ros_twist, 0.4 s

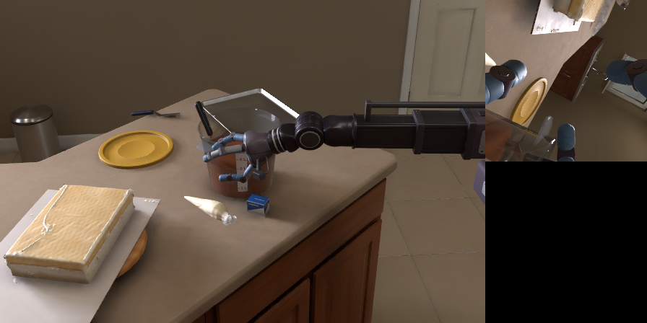R 170 862 185, 17 91 -38, 25 34 91, 75, tips 0 -46 147, 39 23 146, -39 23 147. Camera -1053 807 904, 86 -1 -51, -3 -100 -4

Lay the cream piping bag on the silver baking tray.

twist: {linear: {x: 0.001, y: 0.005, z: -0.132}, angular: {x: -0.82, y: -0.74, z: 0.44}}
gripper: {position: 0.076}
thumb: {thumb_x: 0.000, thumb_y: 0.000, thumb_z: 0.000}
index: {index_x: 0.000, index_y: 0.000, index_z: 0.000}
middle: {middle_x: 0.000, middle_y: 0.000, middle_z: 0.000}
